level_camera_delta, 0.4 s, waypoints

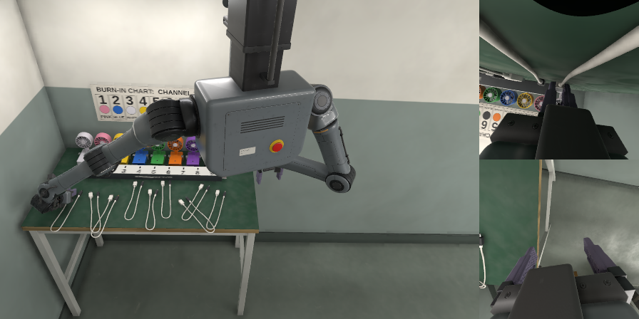R 208 1058 1166, 0 100 0, 93 0 36, 94. L -684 1114 1074, 5 55 83, -100 0 6, 15. Base. Camera 1133, 4 63 77, 100 -7 0

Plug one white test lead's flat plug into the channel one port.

R500500500 L503475504494506506485 B500500500
